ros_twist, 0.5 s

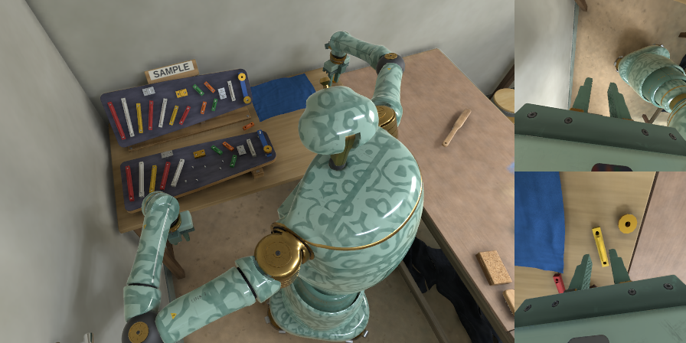R 423 -664 58, 2 0 -100, -27 -96 -1, 30. L 388 310 172, 0 0 -100, -57 -82 0, 27. Base. Camera -64 436 1120, 37 -40 -84, -79 -61 -5

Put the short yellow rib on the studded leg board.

right_twist: {linear: {x: -0.005, y: -0.001, z: -0.056}, angular: {x: 0.00, y: 0.02, z: 0.01}}
right_gripper: {position: 0.030}
left_twist: {linear: {x: 0.000, y: 0.000, z: 0.000}, angular: {x: 0.00, y: 0.00, z: 0.00}}
left_gripper: {position: 0.027}
cmd_vel: {linear: {x: 0.000, y: 0.000}, angular: {z: 0.000}}
